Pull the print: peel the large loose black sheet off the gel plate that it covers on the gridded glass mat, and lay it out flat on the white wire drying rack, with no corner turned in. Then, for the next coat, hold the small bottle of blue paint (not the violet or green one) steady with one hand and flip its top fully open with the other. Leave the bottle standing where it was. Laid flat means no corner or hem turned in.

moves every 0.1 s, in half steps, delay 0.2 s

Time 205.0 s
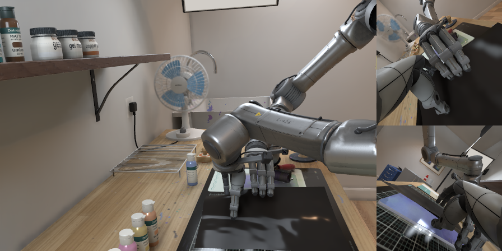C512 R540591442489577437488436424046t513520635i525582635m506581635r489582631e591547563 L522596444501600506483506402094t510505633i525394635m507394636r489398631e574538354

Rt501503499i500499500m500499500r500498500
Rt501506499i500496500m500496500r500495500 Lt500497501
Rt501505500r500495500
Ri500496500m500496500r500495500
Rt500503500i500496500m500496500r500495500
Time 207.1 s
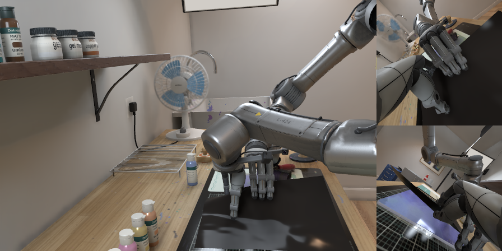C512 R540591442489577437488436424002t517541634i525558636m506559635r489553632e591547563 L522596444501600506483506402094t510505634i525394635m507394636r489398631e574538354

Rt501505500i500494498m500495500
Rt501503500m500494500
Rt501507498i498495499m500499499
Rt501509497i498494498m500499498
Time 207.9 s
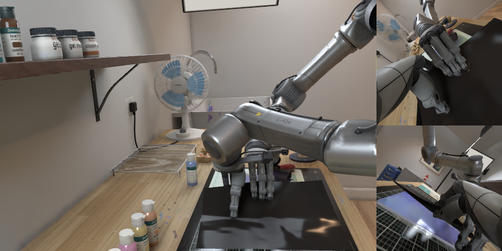C512 R540591441489577437488436424000t517541635i526554636m506555635r489552632e591547563 L523596444501600506483506402097t509505634i525392636m507392636r489395632e574538354

L493468504t499504499
R503496503 L485448501502498500500
R503496503 L483438492502496500500
L485438476502492500500
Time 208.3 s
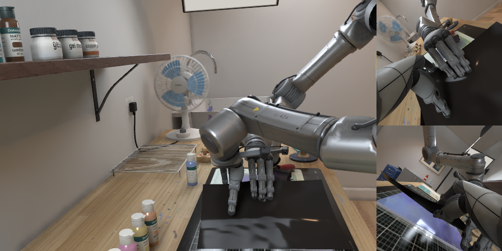C512 R540590441489577437488436424000t517541635i526554636m507555636r489552632e591547563 L520589445501600507484507402103t509510633i524392636m507388636r489387631e572535354

R502496500 L491440451502484500500
L497448427504476499500t500499500
L503452412504470499500
L504452406504468501500
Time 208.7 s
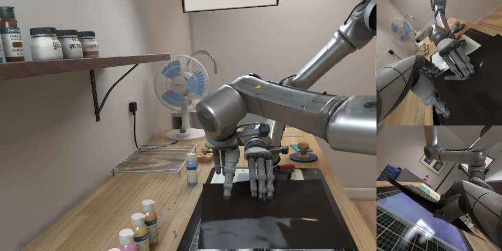C512 R540590442489577437488436424000t517541635i526554636m507555636r489552632e590547563 L518577435500600509495509401103t509510633i524393636m507388636r489387631e576527344

R503496503 L503452402504468501500
R501496502 L503454402504468501500
L503454402504468501500
R502496500 L505454402504468501500
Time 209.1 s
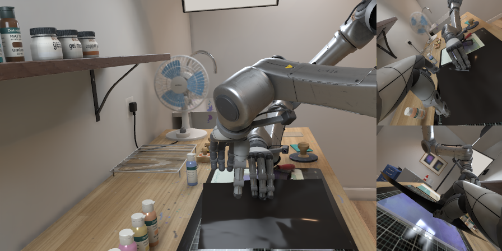C512 R540590442489577437488436424000t517541635i526554636m507555636r489552632e591547563 L517568416497599512516512402103t509510633i524393636m507388636r489387631e587518333

R502490499 L505454402504468499500
R503482497 L504454404504468501500
R500470492 L502462422502474500500
R499456487 L503474445500482500500e532462487
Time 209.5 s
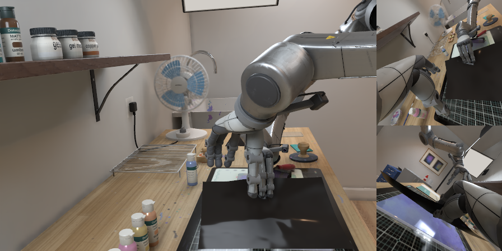C512 R540588441489577437488436424000t517541635i526554636m507555636r489552632e590546563 L517558395493599514539516409103t509510633i524393636m507388636r489387631e602504322

R499446485 L501488471500490500500e512476495
R498442483 Le502494499
R498436481 L502498500
R501426480
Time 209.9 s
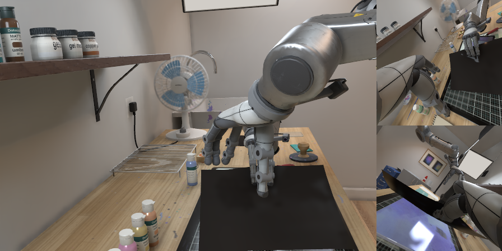C512 R540578438489577437488436424000t517541635i526554636m507555636r489552632e586541564 L517553385491598515550517415103t509510633i524393636m507388636r489387631e610494318

R501420480
R500418482498502501500
R502416490496504501500 L504498501
R504418501496508501500
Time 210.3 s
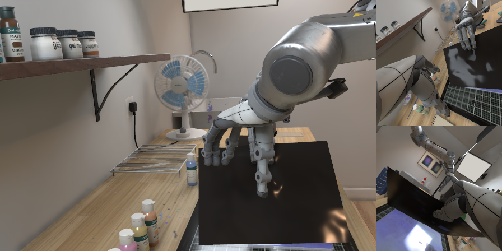C512 R539562433489577437488436424000t517541635i526554636m507555636r489552632e578531564 L517553385491599515549517415103t509510633i524393636m507388636r489387631e610494318

R506422516496514501500
R508430525494516501500
R507448524493514502500
R506468516496510501500
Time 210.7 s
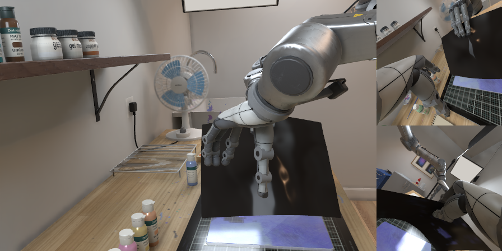C512 R539544435483574435481433428000t517541635i526554636m507555636r489552632e575522569 L517553385491599515549517415103t509510633i524393636m507388636r489387631e610494318

R504484507
hold
hold
hold
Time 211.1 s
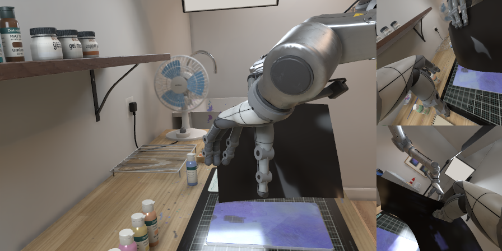C512 R540539437480573435478432430000t517541635i526554636m507555636r489552632e576522571 L517553385491599515549517415103t509510633i524393636m507388636r489387631e610494318

hold
hold
hold
L504498501
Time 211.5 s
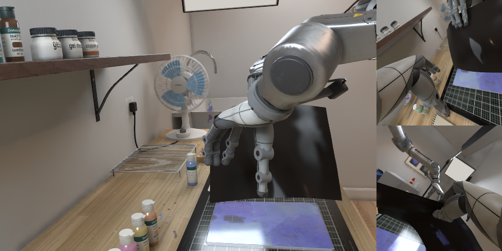C512 R540539437480573435478432430000t517541635i526554636m507555636r489552632e576522571 L517553385491599514549517415103t509510633i524393636m507388636r489387631e610494318

hold
L503496503
L503496503
hold
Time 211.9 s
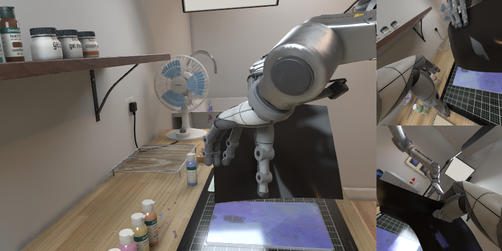C512 R540539437480573435478432430000t517541635i526554636m507555636r489552632e576522571 L517553385491599514549517415103t509510633i524393636m507388636r489387631e610494318

hold
hold
hold
hold
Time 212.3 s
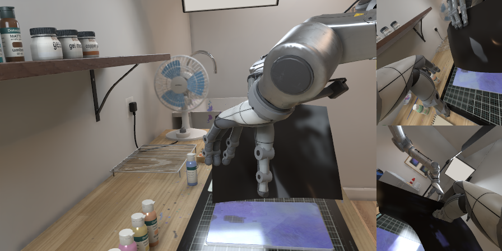C512 R540539437480573435478432430000t517541635i526554636m507555636r489552632e576522571 L517553385491599514549517415103t509510633i524393636m507388636r489387631e610494318

hold
hold
hold
hold
R501496504
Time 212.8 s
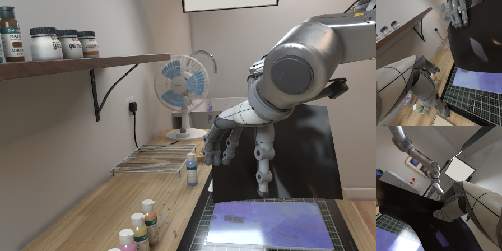C512 R540539437480573435478432430000t517541635i526554636m507555636r489552632e576522571 L517553385491599514549517415103t509510633i524393636m507388636r489387631e610494318

R503492515500504502500
R503484532498508501500
R500474560496516501500
R498464584495522503500
R499460597495524503500e549490571
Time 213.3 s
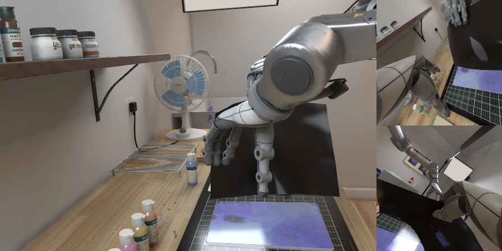C512 R539538440477573435476431431000t517541635i526554636m507555636r489552632e578522574 L517553385491599515549517415103t509510633i524393636m507388636r489387631e610494318

R497456598495526503500
R497456598495528503500
R497458598495528503500
R495460598495528503500
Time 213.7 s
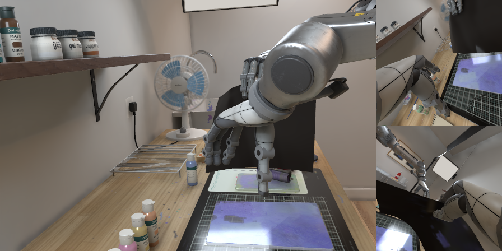C512 R538528463463570439464428440000t517541635i526554636m507555636r489552632e593520593 L517553385491599515549517415103t509510633i524392636m507388636r489387631e610494318

R489466596497528503500
R478478593497530503500e556494540
R466494589497532503500e553508527
R451510583497534505500e546528513
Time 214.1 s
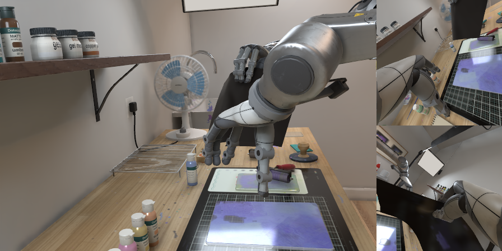C512 R536521481451567445455426449000t517541635i526554636m507555636r489552632e604519603 L517553385491599515549517415103t509510633i524392636m507388636r489387631e610494318

R442522579497534505500e537540499
R438528578499536506500
R436528579499538506500
R436528579499538506500 L504498501
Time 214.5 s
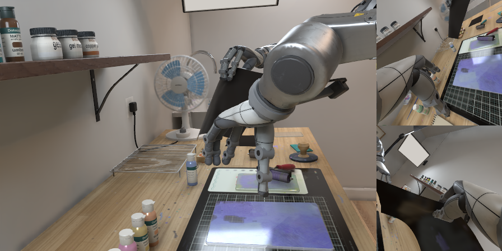C512 R526522500437565457447424463000t517541635i526554636m507555636r489552632e614523606 L517553385491599515549517415103t509510633i524392636m507388636r489387631e610494318

R434528577499536506500e508544477
R434528577499536506500e502540474
R434530577499538506500e497542468
R434530577499538506500
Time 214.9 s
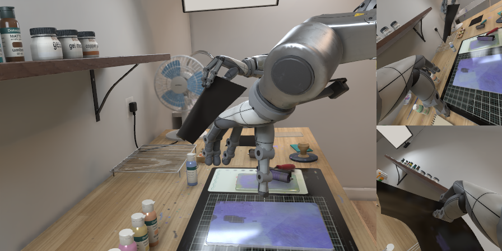C512 R511528518426562475442421479000t517541635i526554636m507555636r489552632e618532603 L517553385491599514549517415103t509510633i524392636m507388636r489387631e610494318

R434530577499536504500
R433528572499534504500e479532458
R431528566499532506500e471528456
R428530553499524504500t501508498e464522454
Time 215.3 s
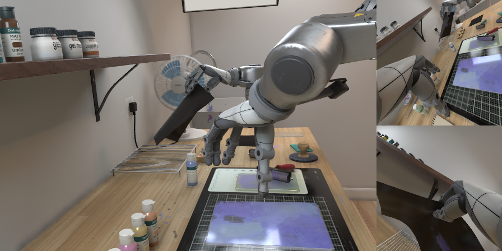C512 R496535536420559495441420496000t517541635i526554636m507555636r489552632e617540596 L517553385491599514549517415103t509510633i524392636m507388636r489387631e610494318

R425532539500516502500t501508498e457514455
R421532528t501508498e451508455
R421532520e447502454
R423534514e446498452
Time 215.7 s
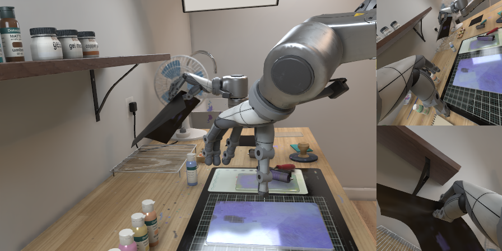C512 R480542548419558509443418507000t517541635i526554636m507555636r489552632e610545587 L517553385491599514549517415103t509510633i524392636m507388636r489387631e610494318

R431534512e450496453
R464540506499500498500e471502466
R498546500499500496500e496510483
R526550496499500494500e516518494
